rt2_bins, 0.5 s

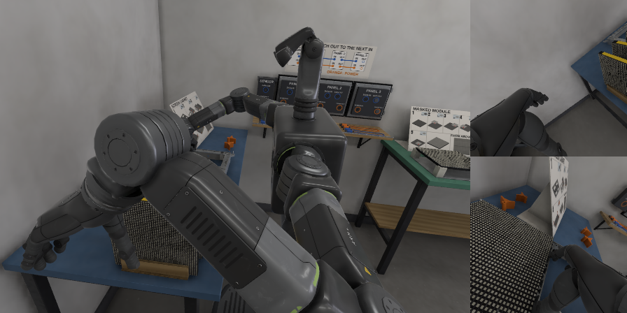R 512 -418 70, 17 0 -99, -7 -100 -1, 96, tips 15 -11 123, 23 103 125, 6 104 126, -10 40 66, -22 39 59. L 354 473 350, 0 0 -100, -100 0 0, 96, tips 15 12 123, 21 -106 124, 4 -106 125, -13 -107 122, -28 -104 102. Base. Camera 139 706 651, 8 -89 -44, -99 -13 7

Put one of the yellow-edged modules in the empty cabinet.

0 129 128 127 128 128 128 0 128 128 128 129 129 128 128 128 128 128 128 128 128 128 128 128 128 128 128 128 128 0 128 128 128 128 128 128 128 128 128 128 128 128 128 128 128 128 128 128
